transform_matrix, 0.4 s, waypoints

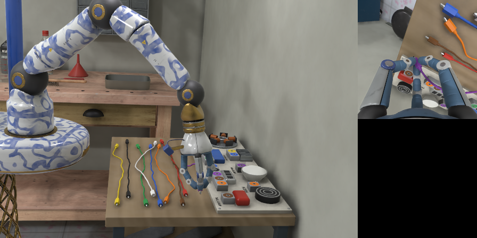R 613 -148 64, 18 -13 -98, -17 97 -16, 7, tips 0 -12 144, 10 5 145, -11 5 145. Base. Camera 665 -1264 562, -10 96 -27, 99 13 6
matrix: -0.969 -0.174 0.178 0.613 -0.197 0.972 -0.126 -0.148 -0.151 -0.157 -0.976 0.064; gripper: 0.007; thumb: 0.000 -0.012 0.144; index: 0.010 0.005 0.145; middle: -0.011 0.005 0.145
base: 0.000 0.000 0.000

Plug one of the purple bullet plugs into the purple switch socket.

matrix: -0.972 0.031 0.231 0.619 0.045 0.997 0.056 -0.124 -0.229 0.065 -0.971 0.082; gripper: 0.006; thumb: 0.000 0.004 0.135; index: -0.014 -0.007 0.128; middle: 0.013 -0.007 0.129
